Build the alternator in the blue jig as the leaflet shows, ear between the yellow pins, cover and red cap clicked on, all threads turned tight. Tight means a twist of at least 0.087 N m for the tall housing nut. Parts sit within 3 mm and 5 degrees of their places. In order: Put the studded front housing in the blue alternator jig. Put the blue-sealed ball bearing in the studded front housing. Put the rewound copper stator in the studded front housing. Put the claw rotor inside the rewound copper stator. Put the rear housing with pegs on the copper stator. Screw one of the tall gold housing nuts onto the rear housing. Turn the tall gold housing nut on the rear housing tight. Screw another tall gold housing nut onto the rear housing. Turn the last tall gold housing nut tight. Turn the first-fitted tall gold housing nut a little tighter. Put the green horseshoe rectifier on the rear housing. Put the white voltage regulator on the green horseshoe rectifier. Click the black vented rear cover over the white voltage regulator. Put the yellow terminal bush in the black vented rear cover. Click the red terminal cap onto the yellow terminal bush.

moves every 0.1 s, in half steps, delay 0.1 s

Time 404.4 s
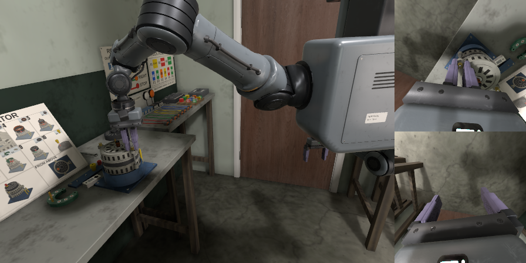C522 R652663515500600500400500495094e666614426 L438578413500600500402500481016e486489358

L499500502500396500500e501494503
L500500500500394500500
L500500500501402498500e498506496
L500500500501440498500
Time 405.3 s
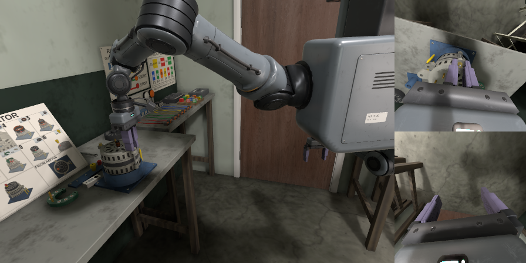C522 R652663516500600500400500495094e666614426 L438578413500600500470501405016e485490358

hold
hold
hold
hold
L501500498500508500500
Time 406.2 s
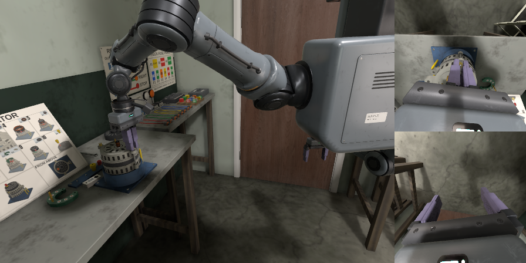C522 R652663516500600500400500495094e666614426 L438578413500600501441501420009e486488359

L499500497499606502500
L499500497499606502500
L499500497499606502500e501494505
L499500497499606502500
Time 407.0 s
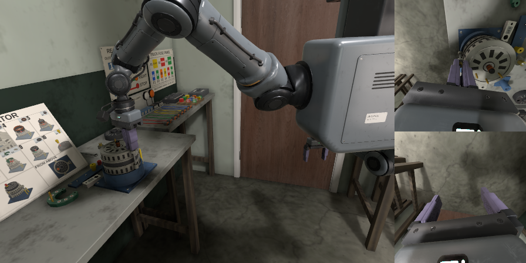C522 R653663516500600500400500495094e666614426 L439578413501600500423500564009e488482362

L499500497500606500500e500500500
L499500497500604500500e498502499
L499500497500606500500e501496503
L499498497500606500500e500500500
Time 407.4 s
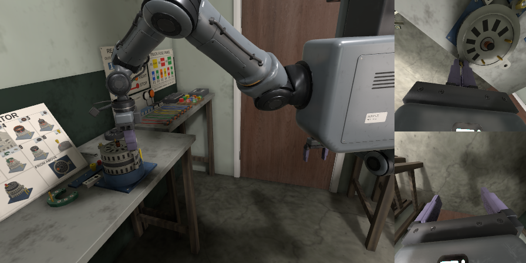C522 R653663516500600500400500495094e666614426 L439578413500600500494500600009e488482362

L498498499500606500500e501502498
L498498499500606500500e499504497
L498498499500606500500
L498498499500606500500e502500497
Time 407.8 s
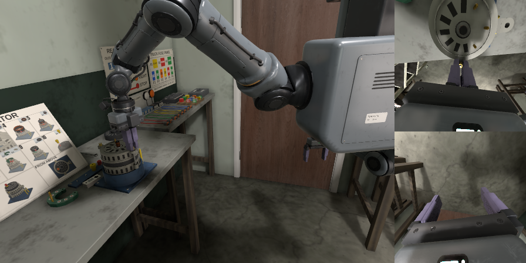C522 R653663516500600500400500495094e666614426 L439578413500600500568500573009e488482362

L498498499500606500500
L498498499502606501500e502500497
L498498499502606501500e500502496
L500498500500606500500
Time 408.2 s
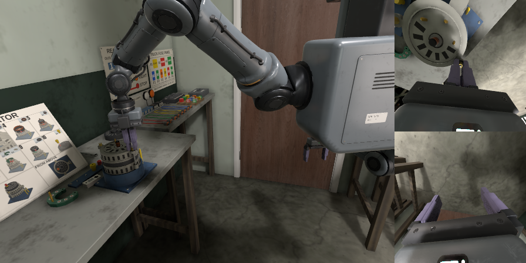C522 R653663516500600500400500495094e666614426 L439578413500600500600500500009e489481363

L500498500500606500500
L500498500500598500510e509480515
L501498498500560500507
L501498498500522500500
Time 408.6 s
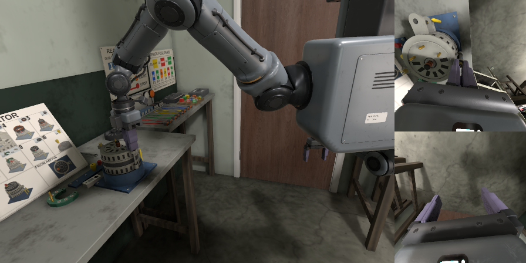C522 R652663516500600500400500495094e666614426 L438578413500600500571500429009e490478365

hold
L500500500500492500500
L500500500500454500500
L499500502500414500500
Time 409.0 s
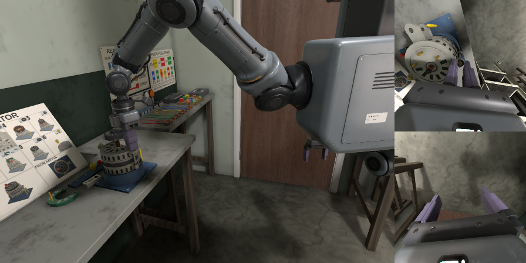C522 R652663516500600500400500495094e666614426 L439577413500600501565500424016e491478365

L499500502500398500500
L500500500500396500500
L500500500500394500500
L500502500498394499500e486528484
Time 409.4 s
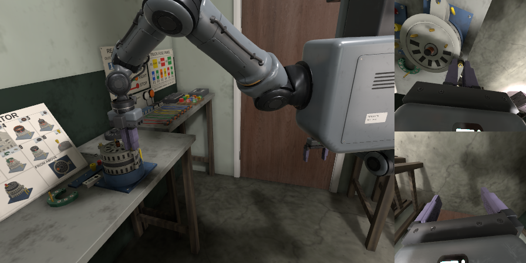C522 R652663516500600500400500495094e666614426 L438577413500600501599500486016e489482362

L500500500498396499500
L500500500500396500500
L500500500499394502500
L500500500500396500500e498506499
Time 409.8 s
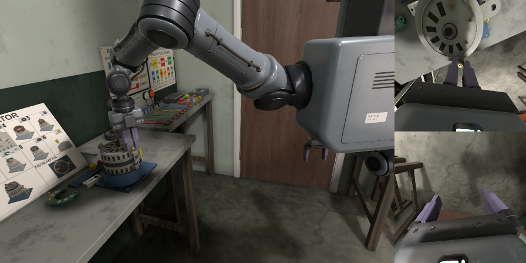C522 R652663516500600500400500495094e666614426 L438577413500600500579500562016e486488359

L500500500500396500500
L500500500500394500500e501496503
L499500502500394500500e500494504
L500500500498396499500
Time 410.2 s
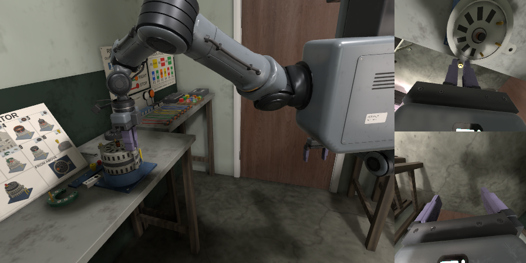C522 R652663516500600500400500495094e666614426 L438577413500600500510500600016e486489358

L502500501500396500500e499500502
L500500500500394500500
L501500498500394500500e498504499
L500500500500396500500e502494504
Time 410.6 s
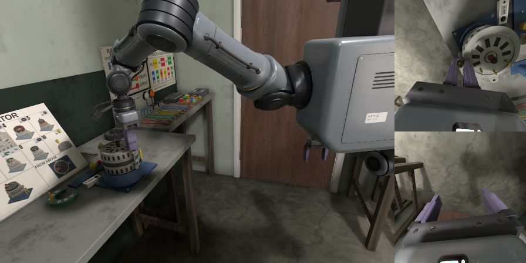C522 R652663516500600500400500495094e666614426 L438577413500600500435500576016e485489358

L500500500500396500500
L500500500500396500500e501496503
L500500500500394500500
L500500500500394500500e498504499
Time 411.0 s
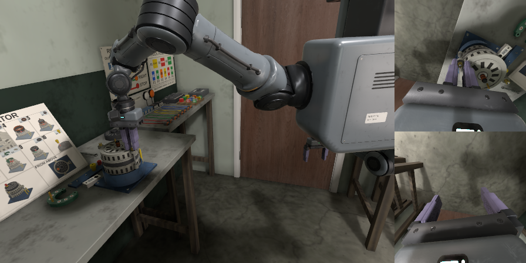C522 R652663516500600500400500495094e666614426 L439578413500600500400500506016e486489358

L500500500500396500500e502496504
L500500500500396500500
L500500500500394500500e500500500
L500500500500402500500e501494503
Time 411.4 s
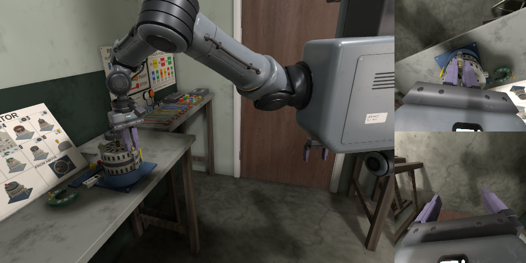C522 R652663516500600500400500495094e666615426 L438578413500600500426500432016e485489358

L500500500500440500500
hold
hold
L500500500500500500500
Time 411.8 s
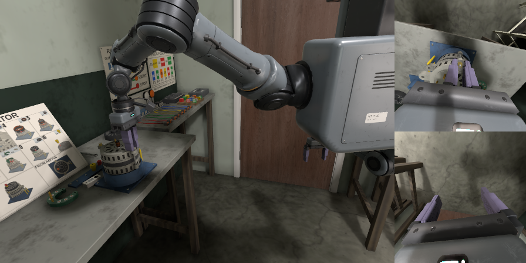C522 R652663516500600500400500495094e666614426 L438578413500600500465500406016e485489358

hold
L500500500500500500484
hold
hold
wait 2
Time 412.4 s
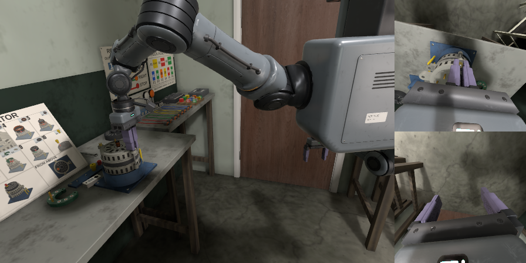C522 R652663516500600500400500495094e666614426 L439578413500600500465500406009e485489358

hold
L500500500500506500500
L500500500500542500500
L501500498500582500500
L499500497500600500500
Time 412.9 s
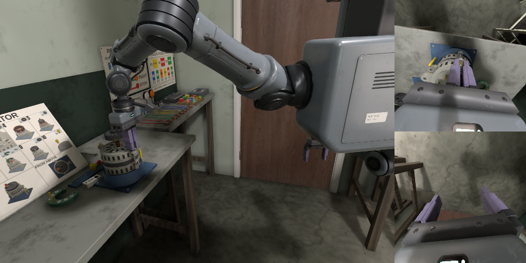C522 R652663516500600500400500495094e666614426 L439578413500600500453500412009e486488359

L499500497500602500500
L499500497500602500500
L501500498500600500500
L501500498499600502500e505490508
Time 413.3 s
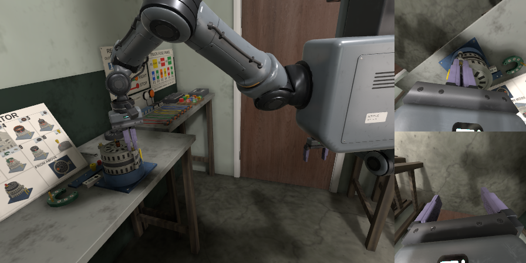C522 R653663516500600500400500495094e666614426 L439578413501600500405501470009e488483361

L501500498499602502500
L499500497500602500500e498502499
L499500497500602500500
L501500498500602500500e500502500
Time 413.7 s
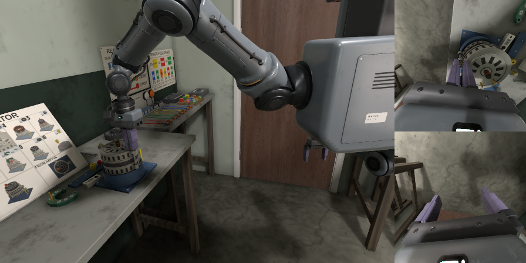C522 R652663516500600500400500495094e666614426 L439578413500600500411500546009e488482362

L501500498500602500500e498504499
L501500498500600500500e501498503
L499500497500602500500e500500500
L499498497500602500500
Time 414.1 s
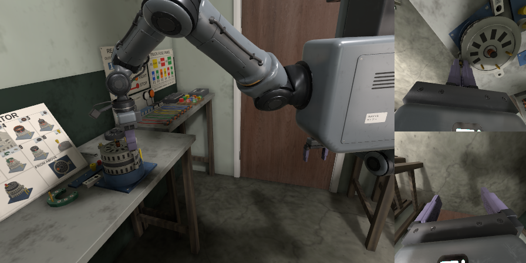C522 R652663516500600500400500495094e666614426 L439578413500600500469500595009e489481363

L501498498500602500500e499502497
L499498497499602502500
L501498498500600500500e499506495
L499498497500600500500
